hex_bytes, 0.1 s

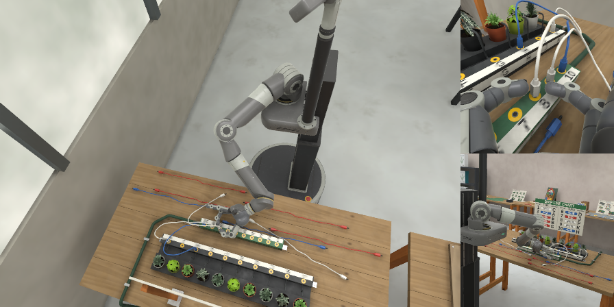R -199 1485 428, -87 32 -38, -40 0 92, 23, tips 0 -24 157, 30 118 163, 0 21 160, -30 122 159. Base. Camera 1547, -8 86 50, 100 9 0

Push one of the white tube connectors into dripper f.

7F880580874D6EB855DAC800800800800800800800800800800800800800800800
